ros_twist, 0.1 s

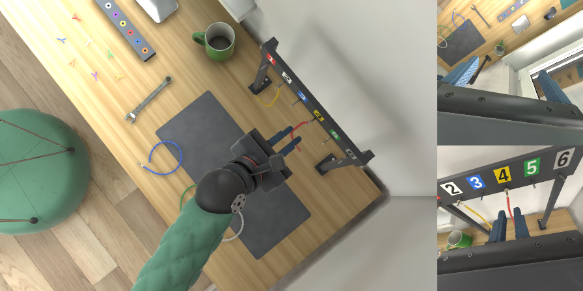R 969 118 319, 61 61 -50, 71 -71 0, 15. L 663 442 590, 0 0 -100, 0 100 0, 110. Camera 836 -13 1200, -1 11 -99, 99 11 0

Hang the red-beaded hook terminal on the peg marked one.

right_twist: {linear: {x: 0.000, y: -0.001, z: 0.000}, angular: {x: 0.00, y: 0.00, z: 0.00}}
right_gripper: {position: 0.015}
left_twist: {linear: {x: -0.001, y: -0.006, z: -0.001}, angular: {x: 0.00, y: 0.00, z: 0.00}}
left_gripper: {position: 0.110}
